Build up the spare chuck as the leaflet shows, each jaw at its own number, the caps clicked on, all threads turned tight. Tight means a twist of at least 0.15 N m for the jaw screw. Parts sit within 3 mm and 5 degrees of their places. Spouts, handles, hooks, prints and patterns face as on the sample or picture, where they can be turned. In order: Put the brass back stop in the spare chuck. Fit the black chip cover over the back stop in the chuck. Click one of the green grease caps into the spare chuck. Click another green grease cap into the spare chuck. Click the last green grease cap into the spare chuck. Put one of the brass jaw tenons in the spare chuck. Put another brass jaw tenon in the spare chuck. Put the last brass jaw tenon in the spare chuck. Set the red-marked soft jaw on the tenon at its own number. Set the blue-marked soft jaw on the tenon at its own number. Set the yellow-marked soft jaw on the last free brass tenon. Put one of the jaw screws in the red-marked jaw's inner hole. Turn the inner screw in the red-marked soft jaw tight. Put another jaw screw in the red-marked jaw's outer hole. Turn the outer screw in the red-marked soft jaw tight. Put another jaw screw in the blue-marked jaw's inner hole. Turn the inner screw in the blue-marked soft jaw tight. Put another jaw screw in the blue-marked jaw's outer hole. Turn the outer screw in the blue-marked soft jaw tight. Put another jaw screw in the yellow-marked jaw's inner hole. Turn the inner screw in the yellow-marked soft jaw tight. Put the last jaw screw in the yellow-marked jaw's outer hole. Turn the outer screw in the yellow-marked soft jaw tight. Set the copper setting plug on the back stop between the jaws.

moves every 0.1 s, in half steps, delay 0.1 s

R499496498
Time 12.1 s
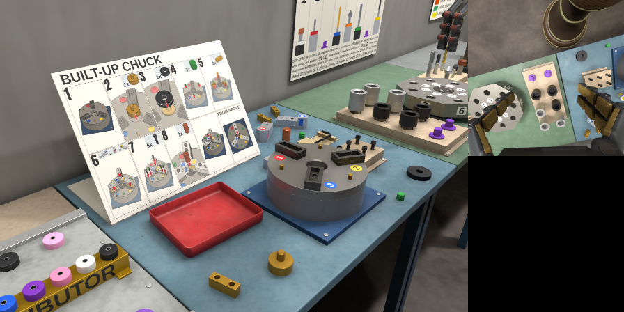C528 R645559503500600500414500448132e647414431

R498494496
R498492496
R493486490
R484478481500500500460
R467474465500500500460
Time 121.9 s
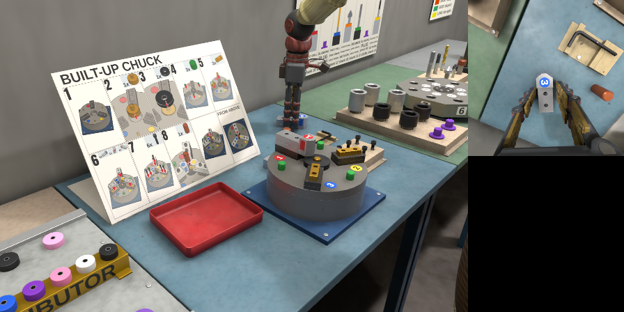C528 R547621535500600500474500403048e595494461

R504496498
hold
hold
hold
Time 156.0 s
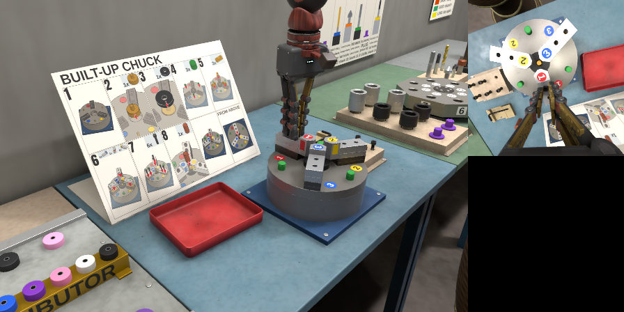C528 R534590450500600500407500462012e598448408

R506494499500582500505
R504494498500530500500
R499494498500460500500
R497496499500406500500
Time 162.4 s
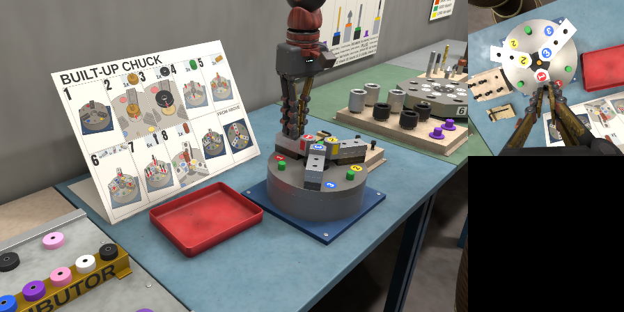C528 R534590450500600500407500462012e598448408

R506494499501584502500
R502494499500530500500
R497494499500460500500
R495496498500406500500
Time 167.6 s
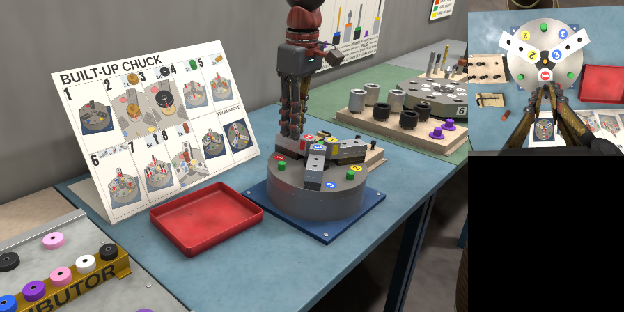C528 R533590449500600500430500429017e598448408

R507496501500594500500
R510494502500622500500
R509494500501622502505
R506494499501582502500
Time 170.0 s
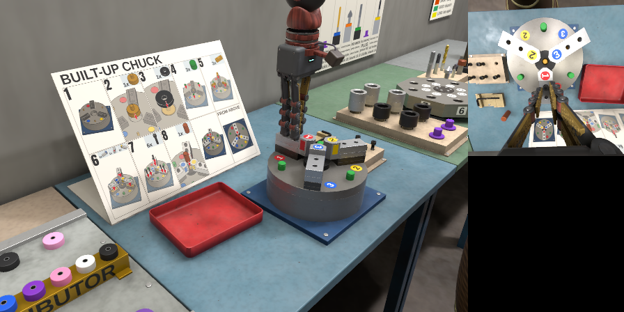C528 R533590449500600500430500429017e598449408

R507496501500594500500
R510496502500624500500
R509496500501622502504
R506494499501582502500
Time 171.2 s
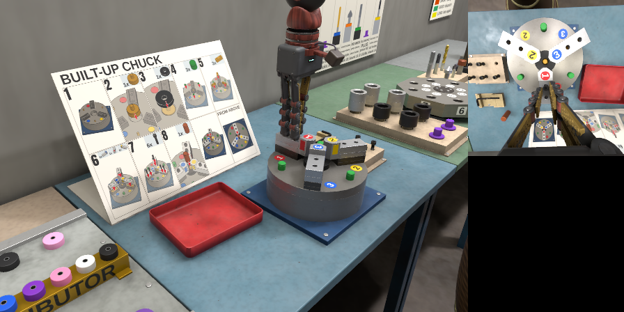C528 R533590449500600500430500429017e598449408

R507496501500594500500
R509496500500622500500
R509496500500622500505
R506496499500584500500
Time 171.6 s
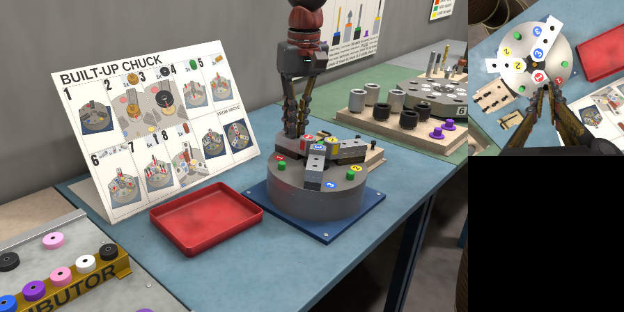C528 R534590450500600500401500483011e598448408

R504494498500532500500
R499496498501462502500
R496498497501406502500
R496498497500376500500
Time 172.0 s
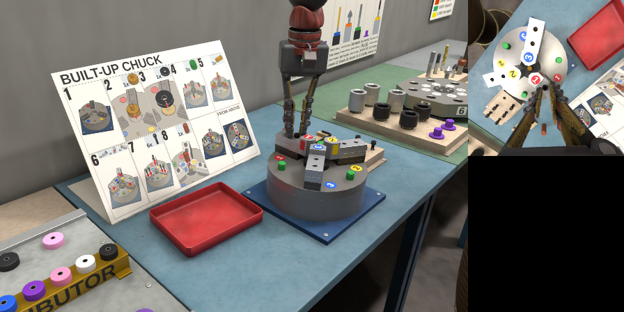C528 R534590450500600500401500489017e599448408

R496498497500378500492
R499498498500418500500
R502498499500470500500
R504496500500540500500
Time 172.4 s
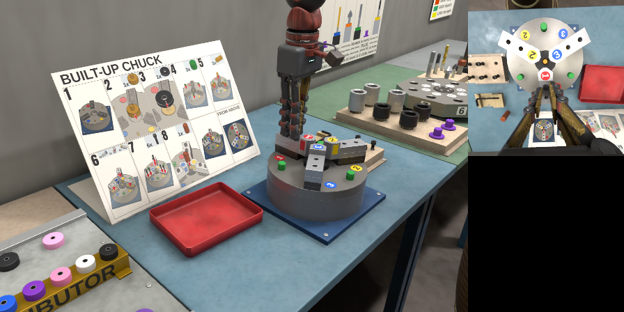C528 R533590449500600500430500429017e598449408

R507496501500594500500
R510494502500624500500
R509494500500622500505
R506494499500582500500
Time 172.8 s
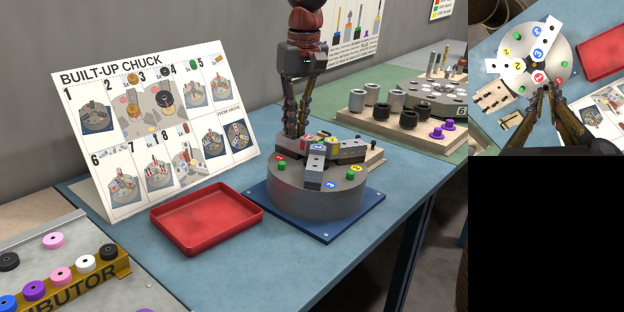C528 R534590450500600500401500484012e598449408

R502494499500530500500
R499494498501460502500
R496496497501406502500
R496498497500376500500
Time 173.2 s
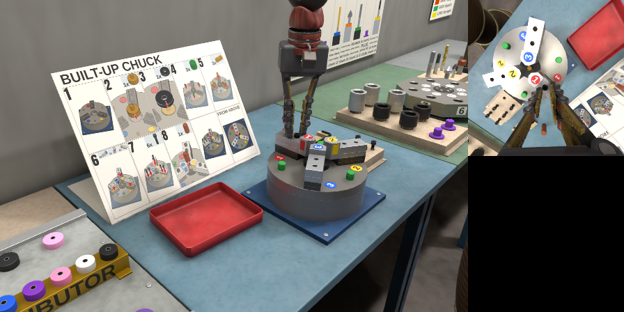C528 R534590450500600500401500489017e599448408

R496498497500378500492
R499498498500418500500
R502498499500470500500
R504496500500540500500
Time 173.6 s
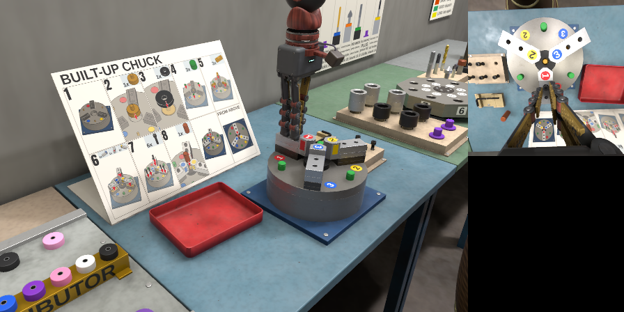C528 R533590449500600500430500429014e598449408

R508494503500594500500
R510494502500624500500
R509494500500620500496
R506494499500578500500
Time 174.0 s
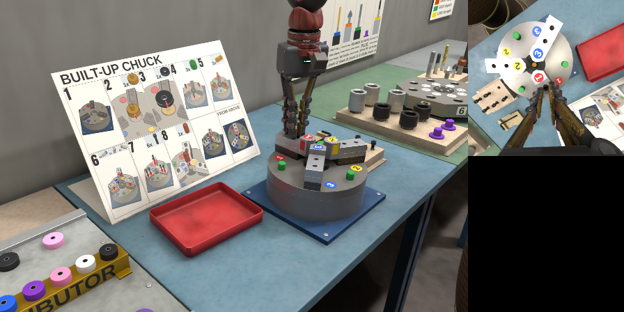C528 R534590450500600500401500484012e598449408

R502494499500534500500
Re489496505
hold
R499494498501498502500
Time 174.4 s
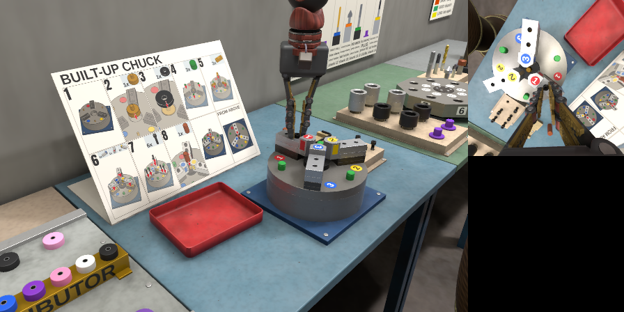C528 R535590450501600500400501509012e598448408

hold
hold
R499492498498502501510
R499492498498496501505
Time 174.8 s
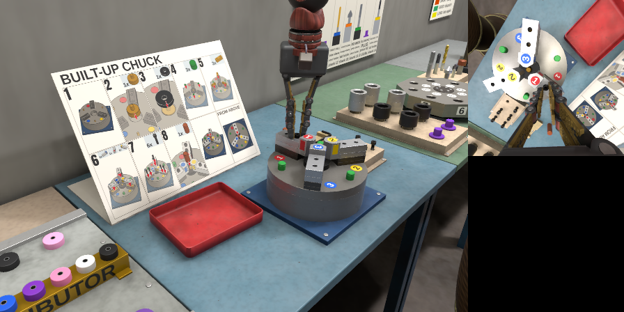C528 R535590450500600500400500509012e598448408

R496492497501454502500
R495494498501406502500
R494494496499376503500
R496496495498376501495
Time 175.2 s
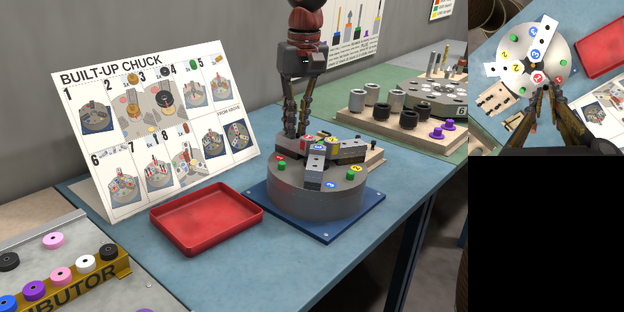C528 R534590450500600501405500469017e598448408

R499498498500416500500
R502498499500470500500
R503498501500540500500
R505496502500594500500
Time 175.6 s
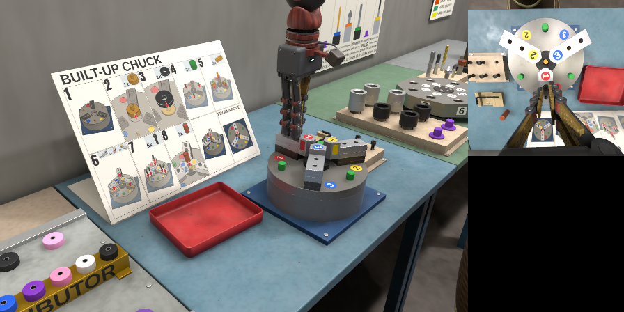C528 R533590449500600500428500430012e598448408

R510496502500624500497
R509496500501622502506
R505496497501584502500
R503494496500530500500
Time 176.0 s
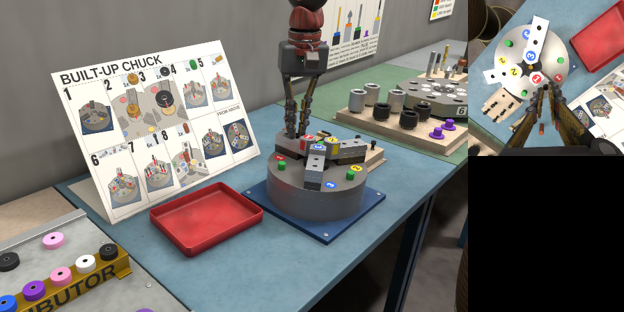C528 R535590450500600500400500502011e598448408

R498496496500460500500
R494496496500406500500
R495498498501376502500
R497498499498378501492
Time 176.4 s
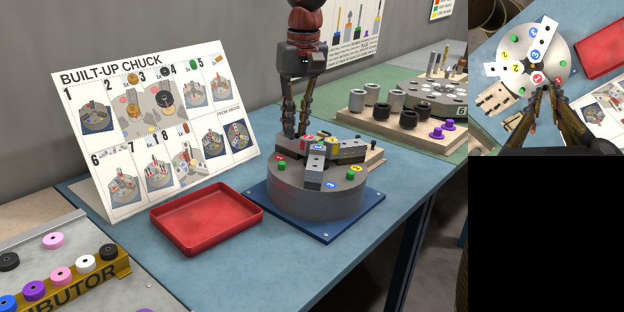C528 R534590449500600500405501468018e598448408

R501498497500418500500
R502496499500470500500
R504496500500540500500
R507494501500594500500
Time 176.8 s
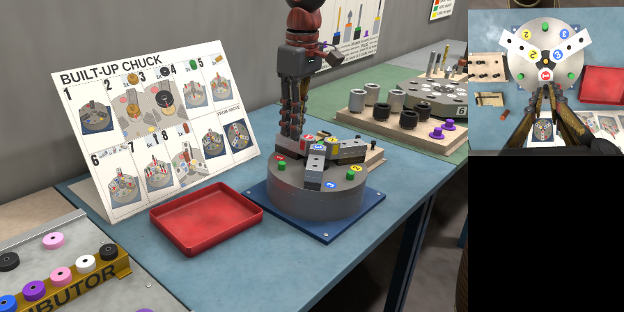C528 R533590449500600500428500430013e598448408

R510494502500624500496
R509494500501622502505
R506494499501582502500
R502494499500530500500
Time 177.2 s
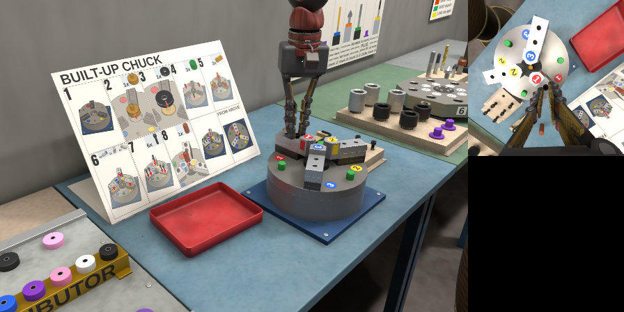C528 R535590450500600500400500502011e598448408

R499494498500460500500
R496498497500406500500
R496498497500376500500
R496498497500380500492
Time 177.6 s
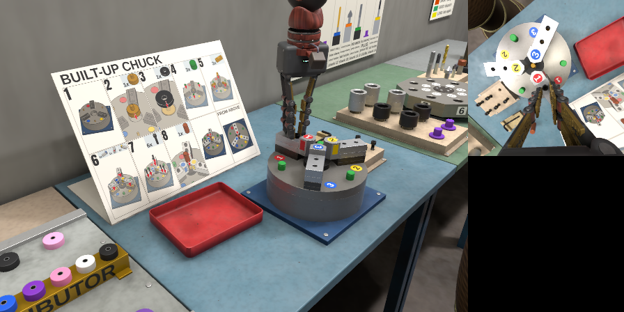C528 R534590450500600500405500468017e598448408

R499498498500418500500
R502498499500470500500
R504496500500540500500
R507496501500594500500
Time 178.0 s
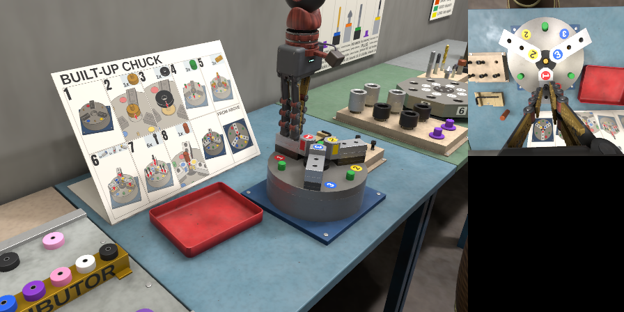C528 R533590449500600500428500431015e598448408

R510496502500622500500
R509494500500622500504
R506494499500584500500
R503494496501530502500
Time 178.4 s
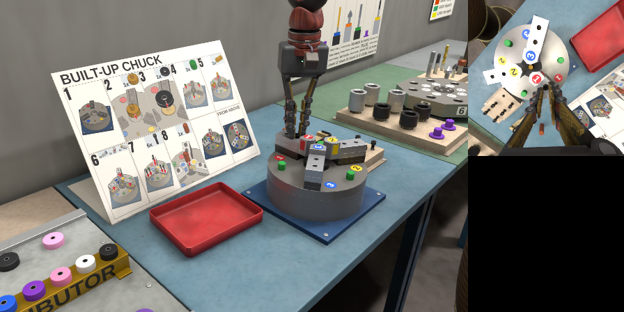C528 R535590450501600500400501502012e598448408

R498494496501460502500
R496496497500406500500
R496498500500376500500
R497498499500378500492
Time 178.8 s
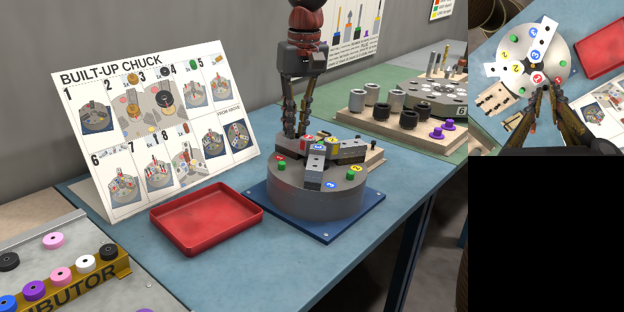C528 R534590449500600500405500468017e598448408

R501498497500418500500
R503496496500470500500
R504496500500540500500
R505496502500594500500
